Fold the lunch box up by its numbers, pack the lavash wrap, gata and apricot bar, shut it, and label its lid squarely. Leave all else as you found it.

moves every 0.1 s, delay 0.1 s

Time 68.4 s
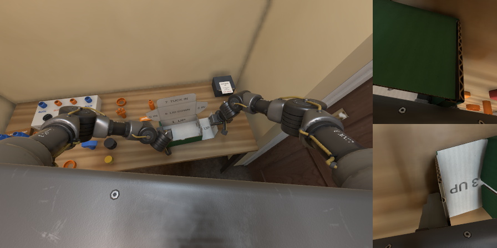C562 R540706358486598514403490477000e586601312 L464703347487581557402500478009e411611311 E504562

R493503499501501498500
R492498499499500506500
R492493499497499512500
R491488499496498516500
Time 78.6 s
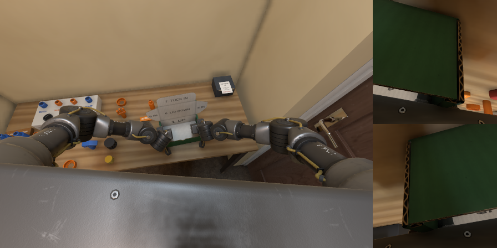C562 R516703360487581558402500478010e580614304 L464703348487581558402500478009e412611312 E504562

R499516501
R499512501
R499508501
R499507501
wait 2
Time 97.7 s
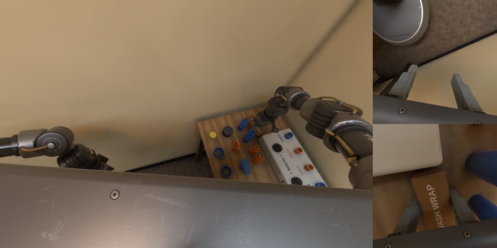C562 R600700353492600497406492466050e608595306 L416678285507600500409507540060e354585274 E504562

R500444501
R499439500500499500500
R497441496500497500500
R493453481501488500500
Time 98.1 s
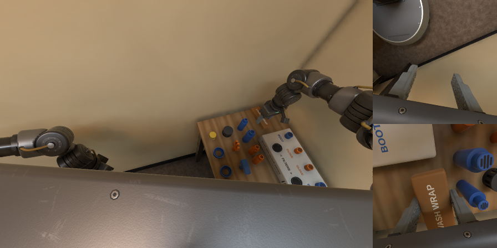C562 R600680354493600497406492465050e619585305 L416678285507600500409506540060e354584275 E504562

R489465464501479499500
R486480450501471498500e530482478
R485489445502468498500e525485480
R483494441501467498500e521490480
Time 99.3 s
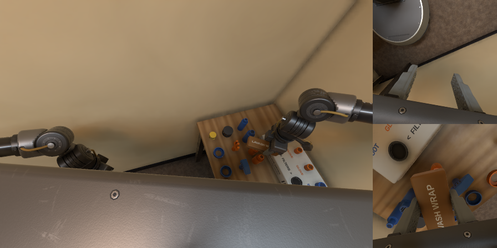C562 R588665310500600500467500406050e639573290 L416678285507600500409506540060e354584275 E504562

hold
B500500499
B497500494
B491500485
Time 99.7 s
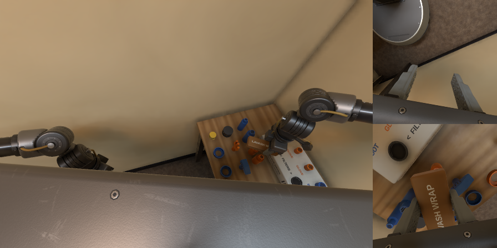C562 R588665311500600500466500406050e639573290 L416678285507600500409506540060e354585275 E504562

B483500473
R501499497 L501499498 B476501462
B470501452
R502499496 L501499498 B465502443
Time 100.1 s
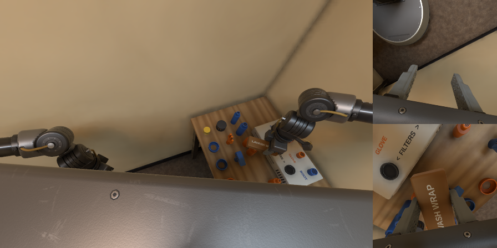C562 R588665310500600500466500406050e639573289 L416678285507600499409507540060e354585274 E504562

B461502436
R500499499 L500500501 B456503428
B453503424
B449504418
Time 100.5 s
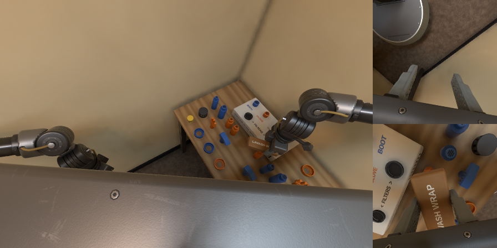C562 R588665310500600500466500406050e638573295 L416678285507600499409507540060e353585272 E504562

B449504417
B448504416
B448504418
B450504420
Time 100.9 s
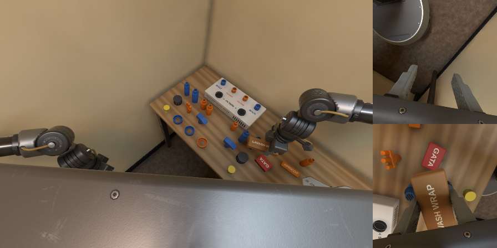C562 R588665310500600500466500406050e639573290 L416677285507600500409506540060e354585275 E504562

R499499500 B452504423
B456503428
B460503436
B465502444
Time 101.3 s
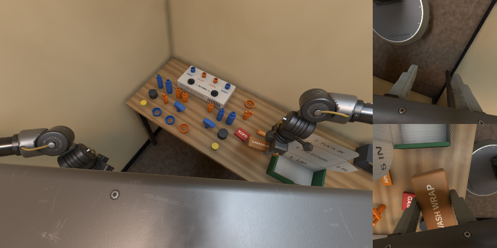C562 R588665310500600500466500406050e638573295 L416677286507600500409506540060e353585274 E504562

R499500502 B471502453
B476501463
R498500502 B483501473
L499501500 B490501484
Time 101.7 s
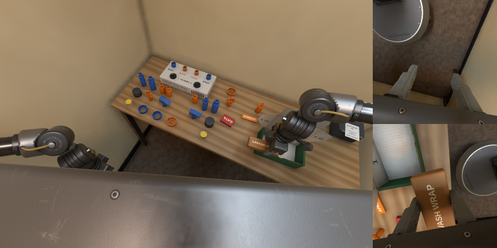C562 R588665310500600500466500406050e639573292 L416678285507600500409506540060e354585275 E504562

R499500502
hold
L499500502
hold
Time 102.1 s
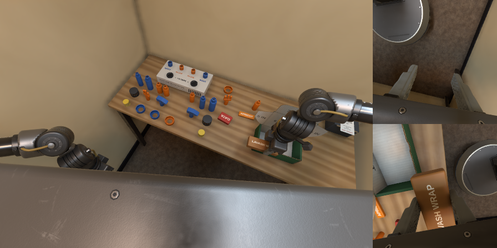C562 R588665310500600500466500406050e640573289 L416678285507600499409506540060e354585274 E504562

hold
hold
hold
hold
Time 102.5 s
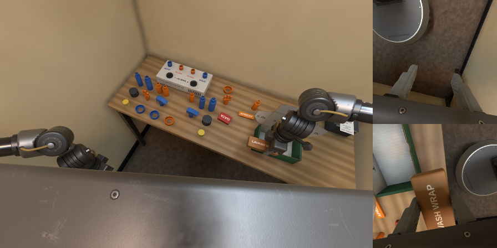C562 R588665311500600500466500406050e639573290 L416678285507600500409506540060e354584275 E504562

R521510507499500500500 B500500500
R542521514498501501500
R558528517
R558528517499501501500
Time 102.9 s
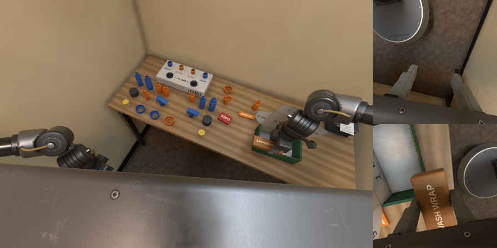C562 R601672315499600498466498406050e643573284 L416678285507600500409507540060e354584275 E504562

R556530517499500501500
R550532517499500501500
R536537513499500500500e492513505
R522541509
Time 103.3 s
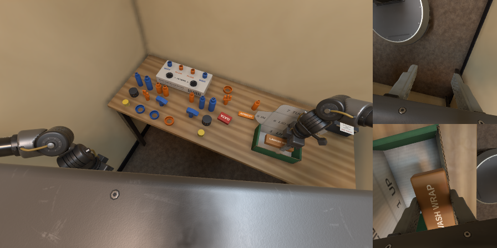C562 R619683321498600496465496406050e644575281 L416678285507600500409506540060e354584275 E504562

R510544505
R504544503
R501535501
R500524501
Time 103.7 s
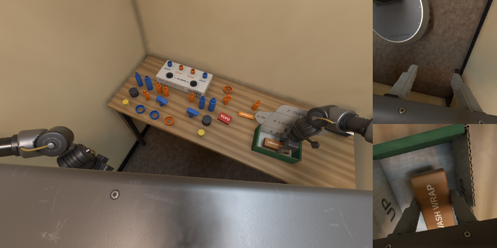C562 R623702323498600495465495406050e636587286 L416678285507600500409506540060e354584275 E504562

R499511500
R499504500500500500514
hold
R500499500
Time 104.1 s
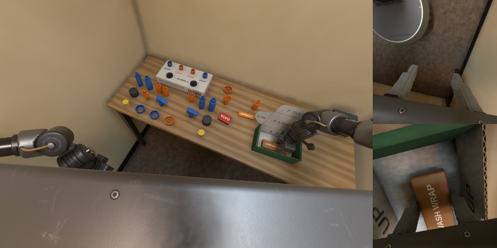C562 R623705323498600496465495406063e634589286 L416678285507600500409506540060e354585275 E504562

hold
hold
hold
R500473500
R497448501500501500520
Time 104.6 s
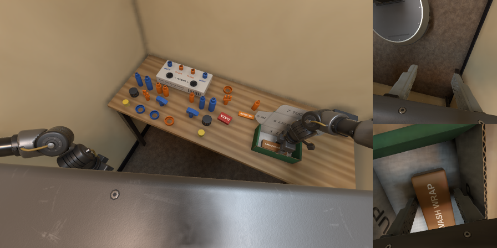C562 R623704323498600496465495406064e634589286 L416678285507600500409506540060e354584275 E504562

R485439506501502501500e522463494
R467452508502502502500e509475503
R449470514502503503500
R439486518503505504500
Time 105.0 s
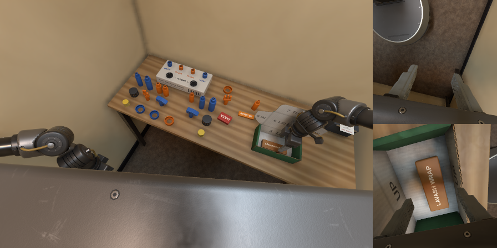C562 R617685325497600497464497407083e641577285 L416677285507600500409506540060e354584275 E504562

R434496520503505505500
R433498520503505505500
R434499522503505505500
R435500526504506504500e467513529
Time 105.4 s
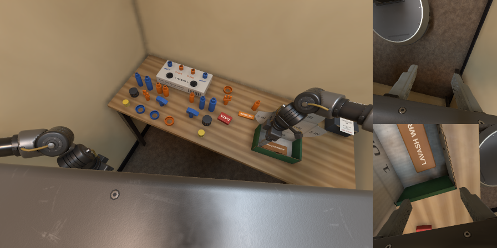C562 R589681333491600502457498410084e631583295 L416678285507600500409506540060e354585274 E504562

R439503533504506505500e464512529
R445507540504506505500
R457513548504506505500
R468518555504506505500
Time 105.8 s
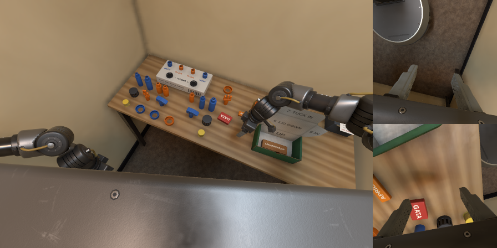C562 R566683346485599508450499414084e615588306 L416678285507600500409506540060e354584275 E504562

R480522561504505505500
R487522559504505505500
R494514540
hold
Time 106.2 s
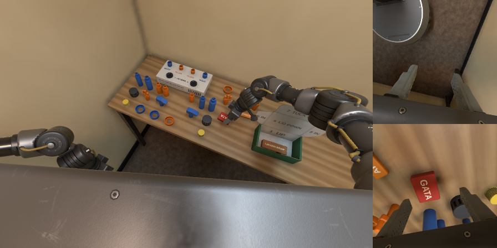C562 R558690366480597513444499417084e600592312 L416678285507600500409506540060e354584275 E504562

R502500503501500500500
hold
hold
R500517500500500500497
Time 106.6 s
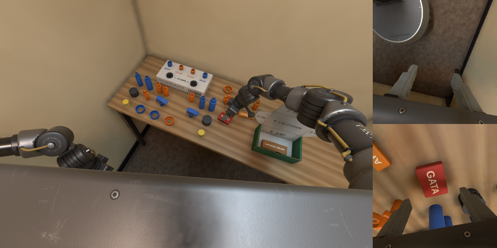C562 R557692371479597514443500418084e596593314 L416678285507600500409506540060e354584275 E504562

R499533501500499500496
R498540500
R500531501501500500497
R501519499
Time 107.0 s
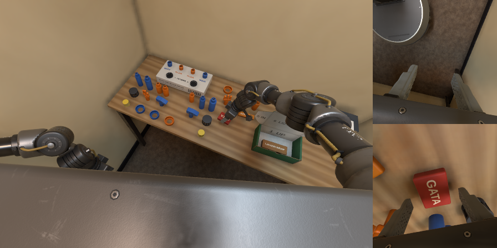C562 R557703371478597514444499417077e584599313 L416678285507600500409506540060e354584274 E504562

R501507500500500499497
R501501500500500499500
R499500500500500500497
hold
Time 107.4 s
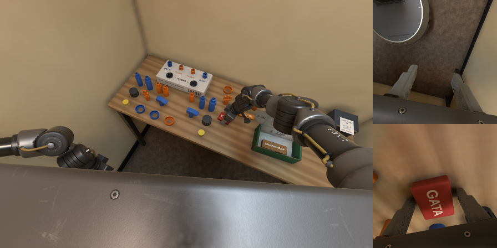C562 R557706371479597514444500417074e580600313 L416678285507600500409506540060e354584275 E504562

R500500500500500500497
hold
R500499500500500500497
hold
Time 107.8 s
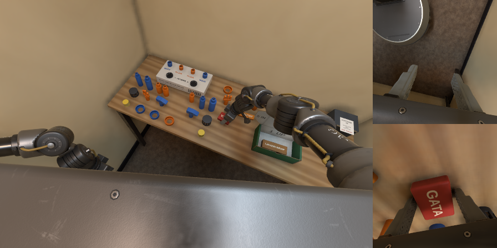C562 R557706371479597514444500417065e581600313 L416678285507600500409506540060e354584275 E504562

R500500500500500500497
hold
R500500499500500500497
hold
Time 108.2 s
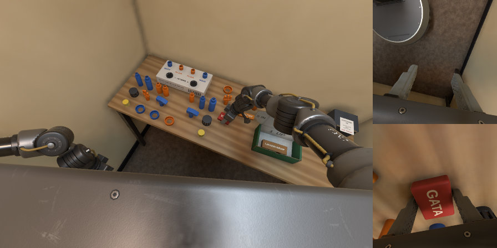C562 R557706371479597514444500417059e581600313 L416678285507600500409506540060e354584275 E504562

R500500500500500500497
R500500500
R500500500500500500497
hold
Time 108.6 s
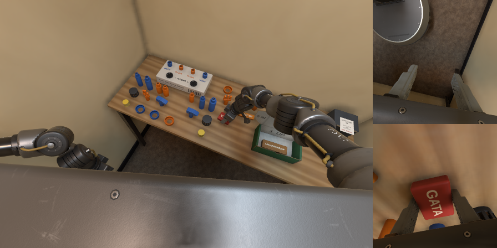C562 R557706371479597514444500417054e581600313 L416678285507600500409506540060e354584275 E504562

hold
hold
R501484494500500500497 L509499508502514499500
R502467489500499500496 L517497515504529498500
R505455483500499500508e563485487 L525496521506539497500
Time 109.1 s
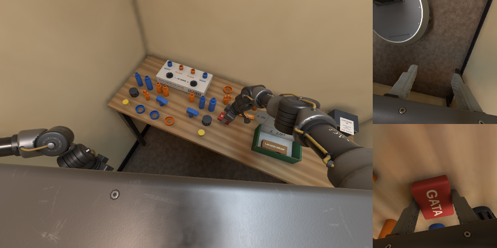C562 R557703369479597514444500417053e592598312 L418678287508600500414507550060e356586277 E504562

R508459466500497501500e561491478 L529495523507545497500
R513463450500495501500 L532496527508550496500
R522469441500494500500 L532495529509554496500
R531476443499494500500 L533496529509554496500
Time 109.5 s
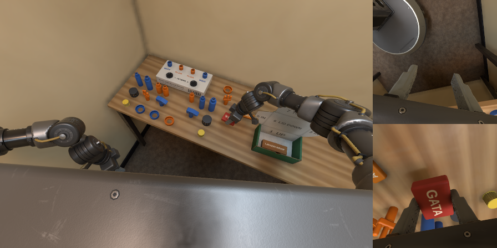C562 R560689358478597514447501415052e609595305 L427676295513599503452504588060e360589283 E504562

R544483451499494500500 L533495529511554496500
R555490458499494501500 L534495530512555496500
R563495466499494501500 L533495529513555497500e519503525
R565499472500494501500 L533495529514553497500
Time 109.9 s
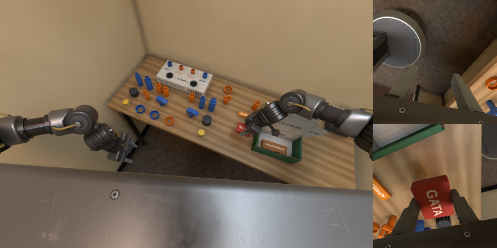C562 R579681337477597512455500411053e635588286 L442674308522598504533489594060e369593294 E504562

R567501477500494500500 L533495529515553497500
R568503480500495500500 L533495529517553497500
R564509482500495500500e518485477 L532495529517553497500
R557517484500496500500 L532496529517552497500
